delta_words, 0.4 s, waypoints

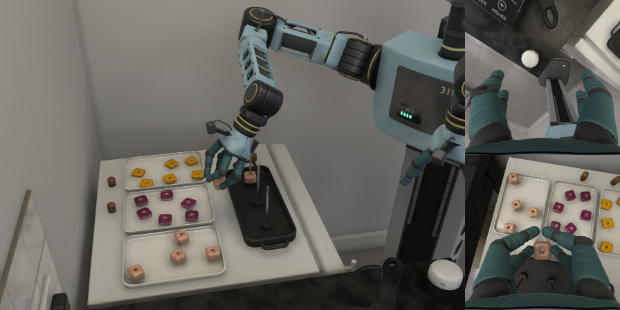R -50 688 927, -52 83 -20, -36 0 93, 2, tips 19 -12 127, 19 6 126, -19 20 131, -19 -21 130. L 379 553 700, 0 100 0, -71 0 70, 112, tips 19 66 131, 19 -66 131, -19 -66 131, -19 66 131. Base. Camera 837, -1 56 83, 100 1 0

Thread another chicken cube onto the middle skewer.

R right 89 up 37 away 64 tipaway 1 cw 9 close 1t500500501i500500500m500485495r500514495 L left 1 tipaway 0 B500500500
